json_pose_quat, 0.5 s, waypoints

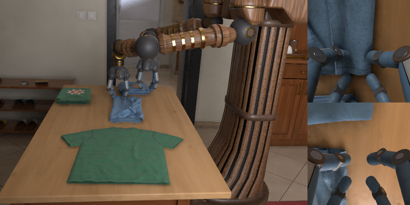R 476 -109 74, 0 0 -100, -70 72 0, 47, tips 0 -34 179, 34 0 179, 0 33 179, -34 0 179. L 640 -113 24, 0 0 -100, 75 66 0, 48, tips 0 34 179, 34 0 179, 0 -34 179, -34 0 179. Base. Camera 661 1616 584, -13 -94 -33, -99 11 5
{"right": {"position": [0.476, -0.109, 0.074], "rotation": [0.001, -0.376, 0.926, 0.000], "gripper": 0.047, "thumb": [0.000, -0.034, 0.179], "index": [0.034, 0.000, 0.179], "middle": [0.000, 0.033, 0.179], "ring": [-0.034, 0.000, 0.179]}, "left": {"position": [0.640, -0.113, 0.024], "rotation": [0.001, 0.414, 0.910, 0.000], "gripper": 0.048, "thumb": [0.000, 0.034, 0.179], "index": [0.034, 0.000, 0.179], "middle": [0.000, -0.034, 0.179], "ring": [-0.034, 0.000, 0.179]}, "base": [0.000, 0.000, 0.000]}

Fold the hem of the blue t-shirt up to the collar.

{"right": {"gripper": 0.048}, "left": {"position": [0.640, -0.114, 0.018], "gripper": 0.049, "thumb": [0.000, 0.033, 0.179], "index": [0.033, 0.000, 0.179]}}
